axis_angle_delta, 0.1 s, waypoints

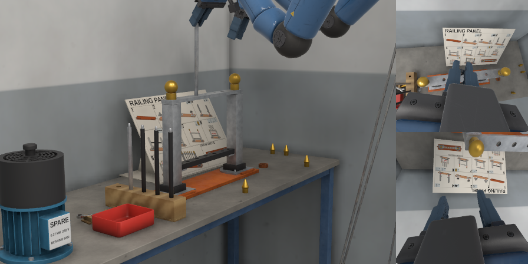R 696 -207 472, 37 9 -92, -25 97 0, 56. L 663 53 517, 68 -17 -71, -25 -97 0, 11. Base. Camera -434 1479 483, 60 -78 -17, -79 -61 -1

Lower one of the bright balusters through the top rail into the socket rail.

right position: -0.1 0.0 -0.1; rotation: -0.28 0.95 0.11 0.4
left position: 0.0 0.1 -0.7; rotation: -0.42 -0.41 0.81 0.5; gripper: 0.0
base: 0.0 0.0 0.0
